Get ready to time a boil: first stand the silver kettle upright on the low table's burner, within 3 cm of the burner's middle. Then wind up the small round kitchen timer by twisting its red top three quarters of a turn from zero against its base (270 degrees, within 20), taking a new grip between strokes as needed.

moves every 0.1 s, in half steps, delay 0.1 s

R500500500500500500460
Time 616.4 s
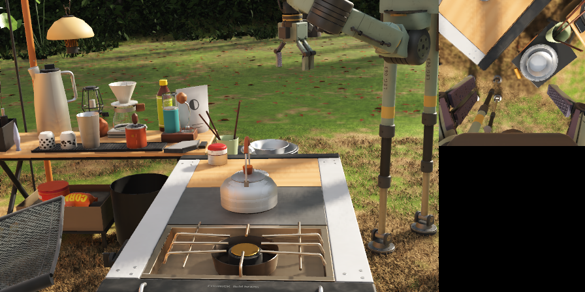C516 R558570711500600500438500578120e572522622

R494502487500498500460
R487504466499496503460
R475508436497492503460
R467510414494488507460
R461512395493484508460
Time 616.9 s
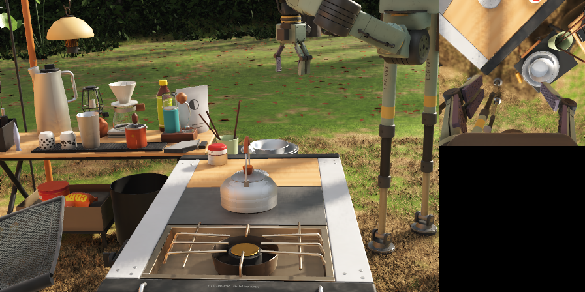C516 R555572702498600499435500576096e576524617

R457512386490478511460
R455512382488474512467
R454512380483472512500
R454512380483470512500
R454512380482470513500
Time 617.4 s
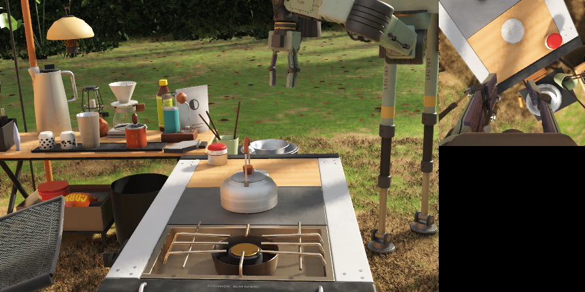C516 R544575670490599486419500559050e595527601

R455514378482470513500
R453512378481470511500
R454512380482470508500
R455512382482470508500
R455512382482472508500
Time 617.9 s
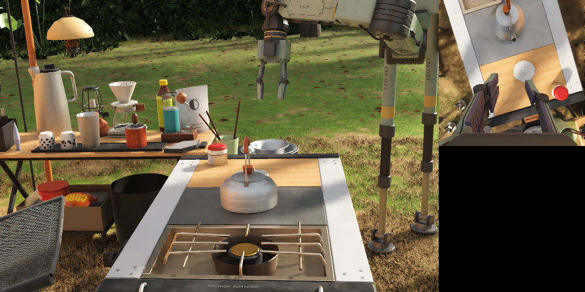C516 R534578641488595470408501538050e605526596

R456512384479472507500
R455512382478472505500e498500501
R455512382480472505500
R455512382485474505500
R458510389486480504500
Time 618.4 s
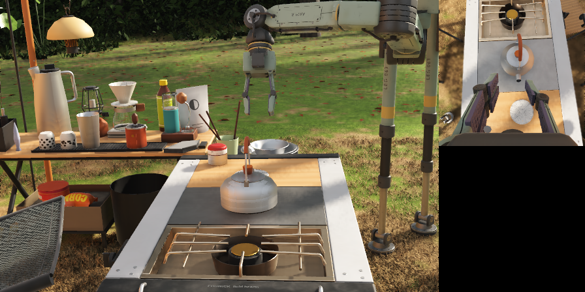C516 R523582611494588453401501514050e606526596

R464508407488486503500
R469508428492492501500
R480504456495496502500
hold
R497500497
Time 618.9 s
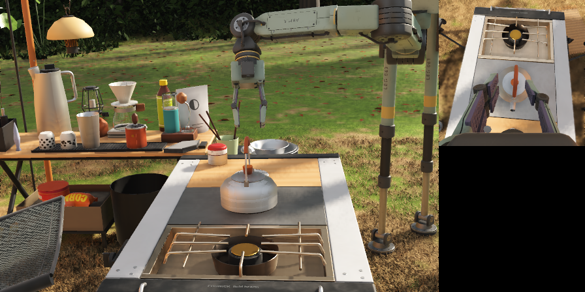C516 R517583592498585447400500504050e604527596

hold
hold
R498506496500502500500
R496518491500506500500
R493536484500510500500
R490548478500512500482
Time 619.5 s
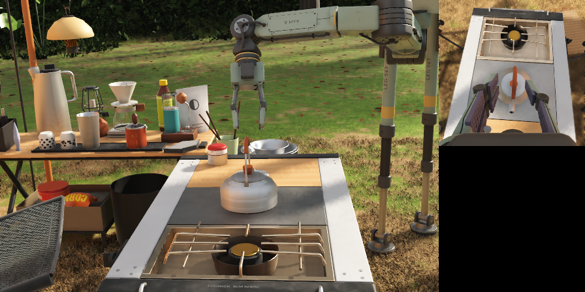C516 R516585591497585447400500506050e604528596

R492548477500510500500
R493540479
R495524489
R498510495
hold
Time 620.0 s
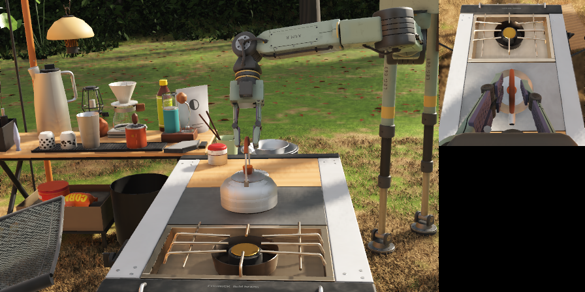C516 R515595586493585447401500512032e605533594

R500500500500500500468
hold
hold
hold
hold
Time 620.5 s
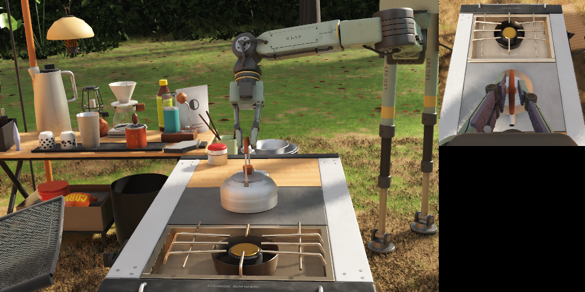C516 R514595586493585447401500512018e605533594

hold
hold
hold
hold
R500492500
R500478500e502498499
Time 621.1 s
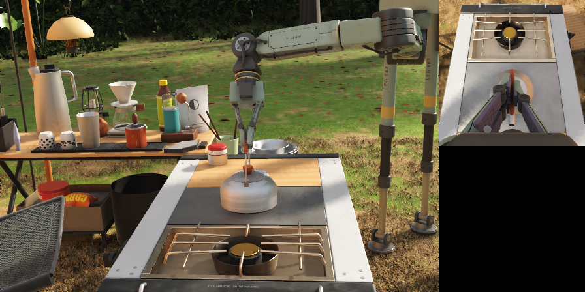C516 R515595586494585447401500512003e605533594

R500460500
R500446500
R500444500
R500452500
R501466502
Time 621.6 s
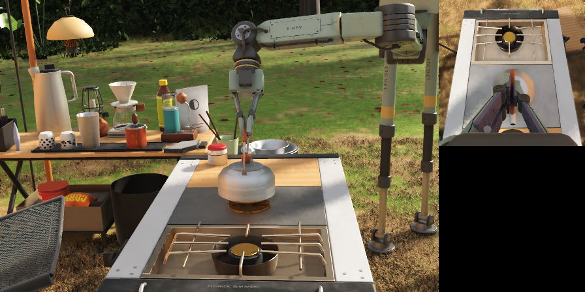C516 R514587586493585448401500513003e606530595

hold
hold
R499498498
R499496487500502500500
R498496472
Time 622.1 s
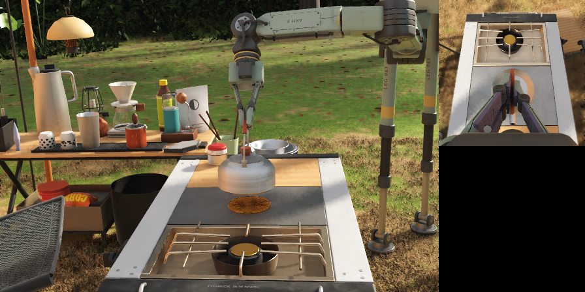C516 R514583586493585447401500512003e606528595

R498496452500504500500
R496496438500506500500
R495496421500508500500
R493496408498510501500
R492496400499510503500
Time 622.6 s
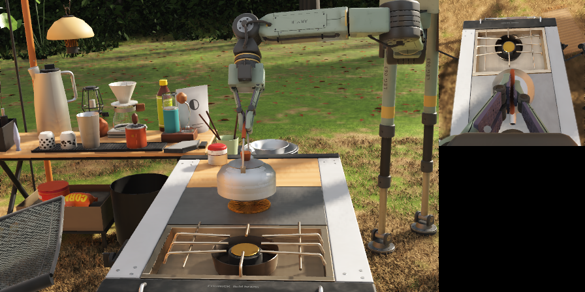C516 R514583573492585448401501517003e609529594

R491494394499510503500
R491496394498510501500
R492496391498510501500
R491496394498510501500
R492494396498508501500
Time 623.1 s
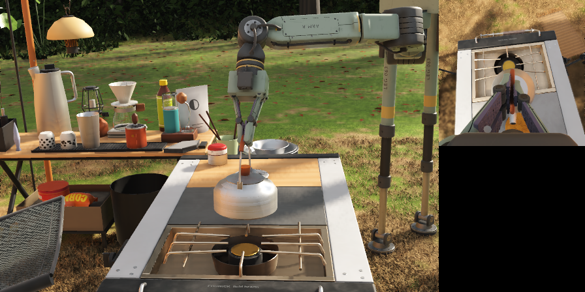C516 R512583543487585449403500526003e608534593

R491500403498506501500
R492508409498504501500
R492522435
R495534460498502501500
R496534482
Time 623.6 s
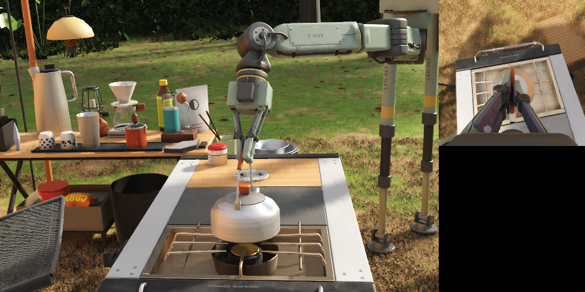C516 R511586523485585450404501530003e601539595

R499524494
R499510503
R499510503
hold
hold
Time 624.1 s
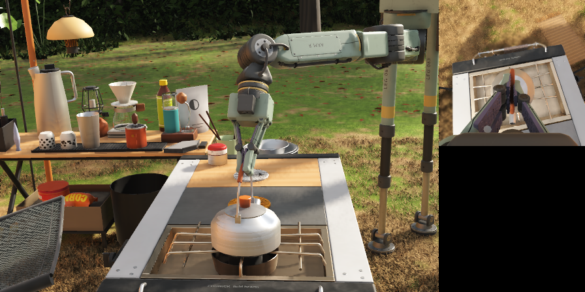C516 R511590520484585449405500530003e600542595

R499508503500500500539
hold
hold
hold
hold
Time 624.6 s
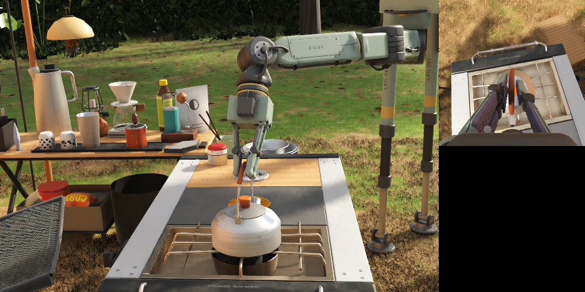C516 R511592520484585449405500530020e600542595

hold
hold
hold
R499498503
R502482514
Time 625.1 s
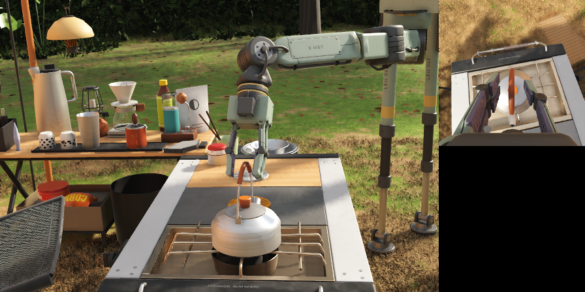C516 R511592520484585449405500530045e600542595

R508464532500500500540
R509450558
R504450582502498499500
R500464601504490498500e522472499
R497480618504480500500
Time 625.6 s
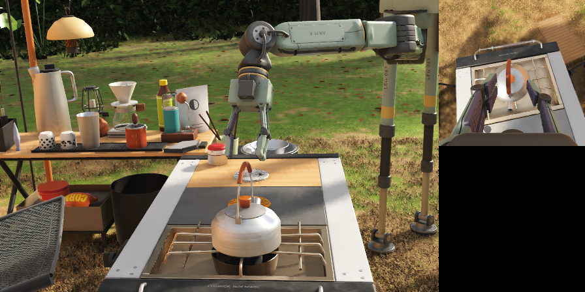C516 R512583531484584449405500530059e606536593

R492500627506466499500
R489510626510452498500
R488518624513434499500
R488518628515420500500
R489520626516410501500
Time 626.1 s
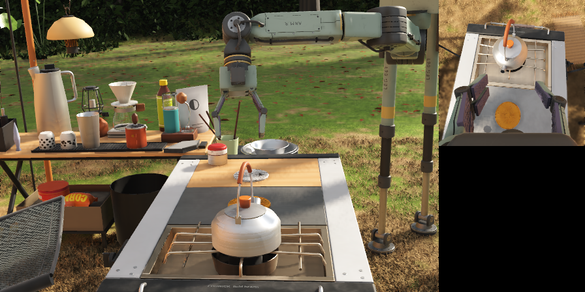C516 R510582561501588452400499496085e599532597

R488520628515402504500e415502561
R488518628515398509500e425490558
R487514625513400509500e449484552
R487516625512400512500e466494535
R486518629509398516500e479504516
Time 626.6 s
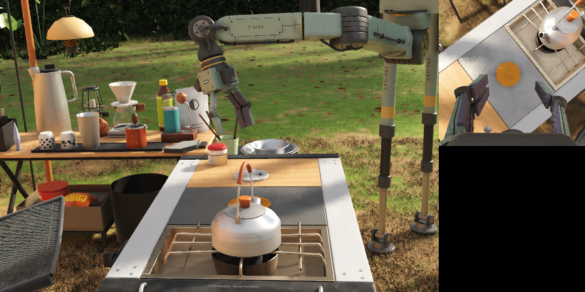C516 R506587593527593477436499423085e580532610

R487518625506400517500e497508499
R486518627504398518500
R486518627501396517500
R486518623499398516500
R484518624496398515500
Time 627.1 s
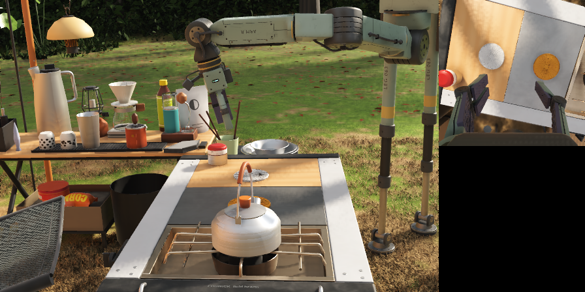C516 R502591625521598503520499402085e579532611

R482518625492398517500e499494503
R483520626491400513500
R485524621490406511500
R486536619489416509500
R488548609490430507500
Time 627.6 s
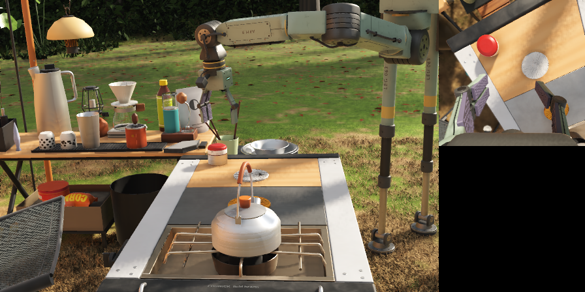C516 R497597656505600506588499452085e576529614

R491558590493446503500
R491560572496460502500
R495552546498476501500
R495540528498488501500
R499522512
